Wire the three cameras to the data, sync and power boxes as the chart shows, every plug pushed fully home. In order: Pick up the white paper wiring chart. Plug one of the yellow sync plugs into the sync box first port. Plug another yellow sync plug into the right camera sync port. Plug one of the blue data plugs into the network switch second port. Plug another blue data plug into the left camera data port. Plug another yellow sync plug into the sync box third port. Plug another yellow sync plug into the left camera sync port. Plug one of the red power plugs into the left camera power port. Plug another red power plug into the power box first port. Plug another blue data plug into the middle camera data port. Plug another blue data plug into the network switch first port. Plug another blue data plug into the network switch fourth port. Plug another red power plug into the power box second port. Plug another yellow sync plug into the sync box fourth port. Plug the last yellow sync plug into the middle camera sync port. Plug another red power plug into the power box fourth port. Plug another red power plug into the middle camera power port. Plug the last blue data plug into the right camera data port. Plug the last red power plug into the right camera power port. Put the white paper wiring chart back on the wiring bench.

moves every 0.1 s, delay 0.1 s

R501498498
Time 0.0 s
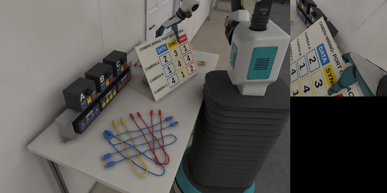C538 R535621541500600500400500507096t515488623i521606624m504606625r487607622l472604602e622546580

R501496498
R501490498e502495502
R500481498e502483500
R500473498500500501500e503475499
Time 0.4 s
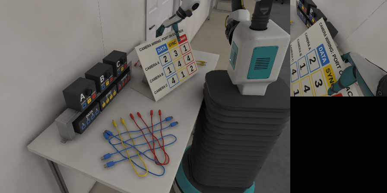C538 R535616541500600500400500507096t515488623i521606624m504606625r487607622l472604602e623542579

R501470498e504474499
R501471499e503474499
R500473499e501474499
R499477499e499475499
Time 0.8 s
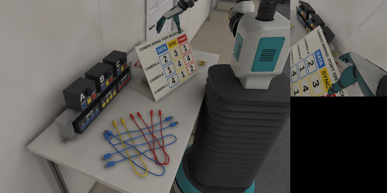C538 R536606541499600500400499507096t515488623i521606624m504606625r487607622l472604602e624530578

R499477499e499475499
R499476498e500475499
R500476498e500476500
R500478498e499476501
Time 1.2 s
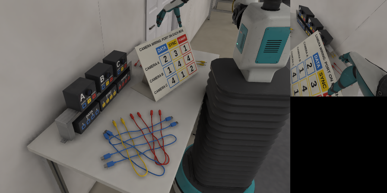C538 R536596540499600500400499507096t515488623i521606624m504606625r487607622l472604602e623519576

R500482499e496477501
R499489499e497486502
hold
R499500498500500499500
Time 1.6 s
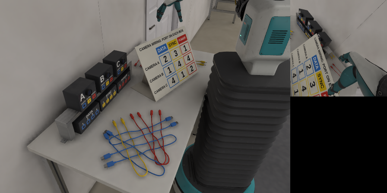C538 R535593541500600500400500507096t515488623i521606624m504606625r487607622l472604602e622511575

R500497499
R500494499
R500494498e501499503
R500494498e500496502
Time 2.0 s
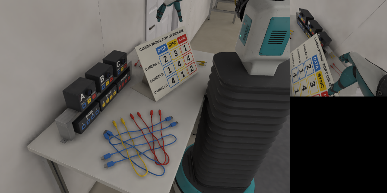C538 R535592541500600500400500507096t515488623i521606624m504606625r487607622l472604602e622511575

R500493498e500496503
R500494498e501498504
R500494499e501499504
R500494499e501498503
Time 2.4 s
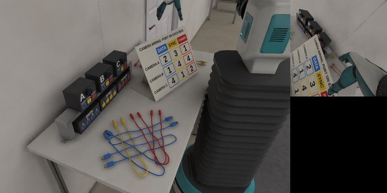C538 R536590541500600500400500507096t515488623i521606624m504606625r487607622l472604602e622508575

R500494499e502499503
R499494498e501498502
R499494498e501499503
R500495498e501500503
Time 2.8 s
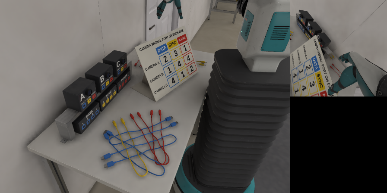C538 R535588541500600500400500507096t515488623i521606624m504606625r487607622l472604602e622506575

R500496498e501501504
R500497498
hold
hold
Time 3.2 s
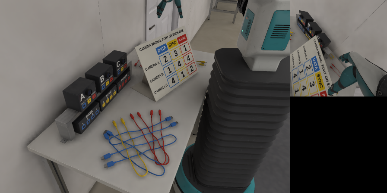C538 R535588541500600500400500507096t515488623i521606624m504606625r487607622l472604602e622505575

hold
B497502495
B491506483
B483511468
B476516453
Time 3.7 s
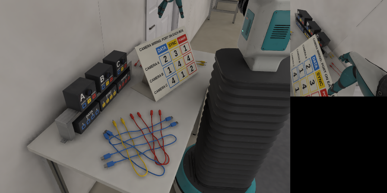C538 R541588543501600499401501511096t515488623i521606624m504606625r487607622l472604602e630505572

B469520441
B464524431
B462526427
B461527425
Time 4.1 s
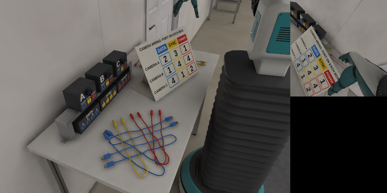C538 R568588546501600499405501530096t515488623i521606624m504606625r487607622l472604602e666507560

B462526428
B466524433
R496502501 B472520443
B478516455
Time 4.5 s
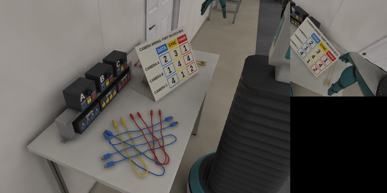C538 R600587543500600500413500549096t515488623i521606624m504606625r487607622l472604602e695507539

B485511470
B493505485
hold
hold
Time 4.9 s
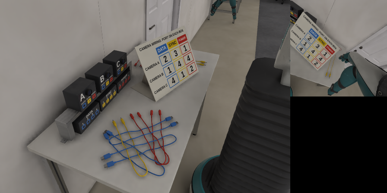C538 R606587542500600500415500553096t515488623i521606624m504606625r487607622l472604602e703508533

hold
hold
hold
R504499496
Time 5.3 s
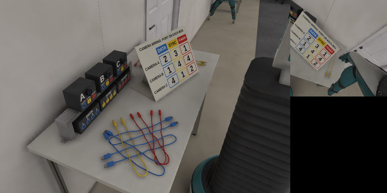C538 R606587543500600500415500552096t515488623i521606624m504606625r487607622l472604602e703507532

hold
hold
R502500499500500500500
R502495498e486491501
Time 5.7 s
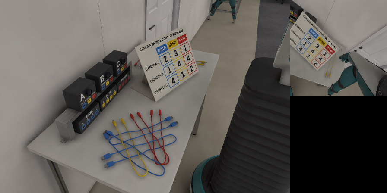C538 R606587543500600500415500552096t515488623i521606624m504606625r487607622l472604602e703508533

R503487497e486482501
R503478498e486474501
R503475498e485470501
R502478498e484471502
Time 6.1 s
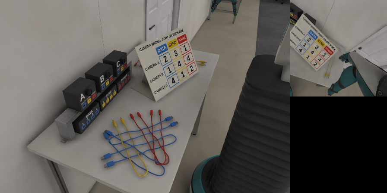C538 R606580542500600500415500552096t515488623i521606624m504606625r487607622l472604602e704501532

R502484498e483475503
R502492499e484484503
hold
hold
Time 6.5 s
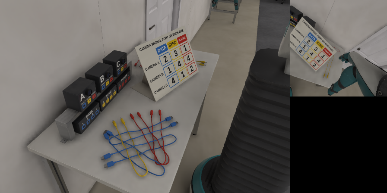C538 R606576543500600500415500552096t515488623i521606624m504606625r487607622l472604602e703495532

hold
hold
hold
R502499497
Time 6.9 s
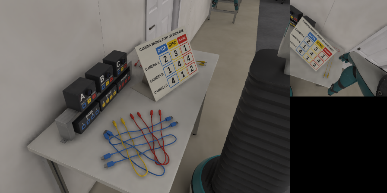C538 R606576543500600500415500552096t515488623i521606624m504606625r487607622l472604602e703496532

R501499496498501501500
R499499494496502503500
R496499492493503505500
R493499490489504507500
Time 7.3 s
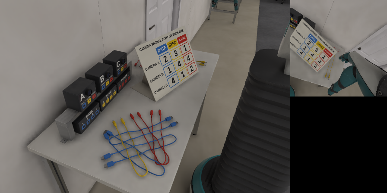C538 R604576541495600494416500555096t515488623i521606624m504606625r487607622l472604602e704497533

R491498488485506510500
R489496486482507512500
R487493484479509513500
R485490484476510514500
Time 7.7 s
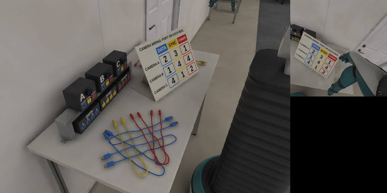C538 R598574536480594474421501562096t515488623i521606624m504606625r487607622l472604602e706504538

R483486485472512516500
R482482488469513518500
R483478493466515519500
R485475498463516519500
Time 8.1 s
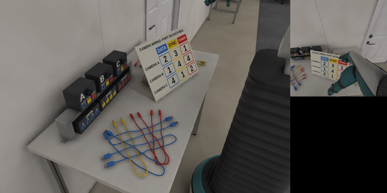C538 R589566531453570445432512573096t515488623i521606624m504606625r487607622l472604602e709517545

R488472504460517519500
R491471512457518519500
R495471521455520520500
R500474531452520520500
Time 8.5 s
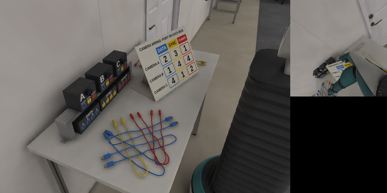C538 R580553536426517435444539574096t515488623i521606624m504606625r487607622l472604602e712535551

R504479541451520520500
R509487550448521521500
R516498553446524522500
R525508558445526521500e504561493
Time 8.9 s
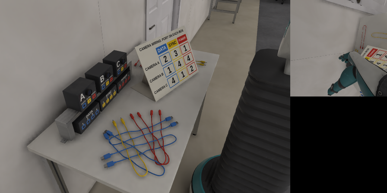C538 R579546561416451477447571546096t515488623i521606624m504606625r487607622l472604602e713555552

R532520563447526518500e504563488
R538534566445526516500e503562486
R542549564444526517500e502551484
R544556554447524517500e503537487
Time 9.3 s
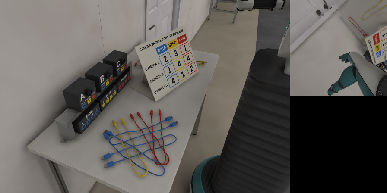C538 R588558587429441538441580514096t515488623i521606624m504606625r487607622l472604602e714577547

R547563549449525518500e503529485
R550565545450526518500
R551565542452527519500
R547563538455528520500
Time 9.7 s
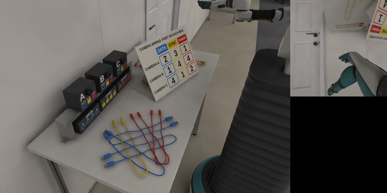C538 R606589611469478593420558487096t515488623i521606624m504606625r487607622l472604602e716587542

R540561530458529520500
R530561520459529519500
R519560508461527517500
R509559498462525515500
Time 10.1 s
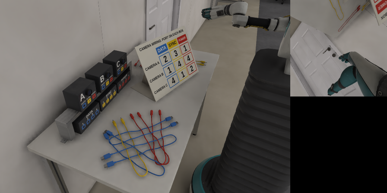C538 R617616619506529595405531497096t515488623i521606624m504606625r487607622l472604602e708604535

R501554489466522514500
R496549483469520512500
R493543480471518510500
R491536479474515508500
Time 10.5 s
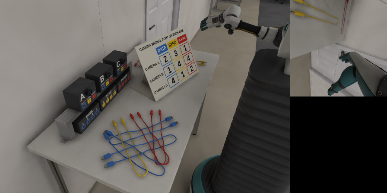C538 R615637612521568571402518512096t515488623i521606624m504606625r487607622l472604602e694615529

R490529479478513506500
R490523480482511505500
R492517483485509504500
R494513486489506503500
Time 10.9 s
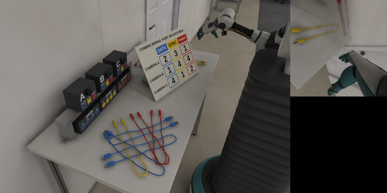C538 R610647604525584548404516522096t515488623i521606624m504606625r487607622l472604602e684619526

R497508490493504501500
R499503494
R501500497499501500500
hold
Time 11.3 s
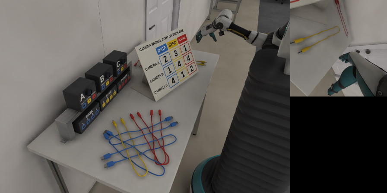C538 R609649602525586544404516524096t515488623i521606624m504606625r487607622l472604602e682620525

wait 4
R503498498
R504498498
hold
hold
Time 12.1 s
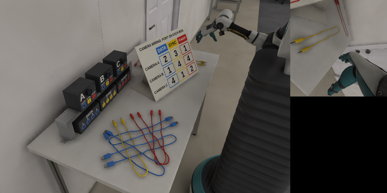C538 R610648602525586544404516524096t515488623i521606624m504606625r487607622l472604602e683620525

hold
R490494497496499502500t500508501i500493501m500492500r500492500l500494503
R477488496492497504500t500511501i500488501m500488500r500488500l500491505
R464482494489494506500t500513501i500486501m500488500r500488500
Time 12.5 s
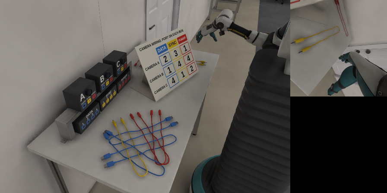C538 R607647602523588541404515522094t515493624i521601625m504602625r488602622l472601604e678619527

R458480492487493507500t500512500i500489500m500488500r500488500l501494503
R453477491485493509500t500512500i500489500m500488500r500488500l501491503
R451476490484493510500t500512500i500489500m500488500r500488500l501490502
R451476489484492510500t500512500i500489500m500488500r500488500l500488501
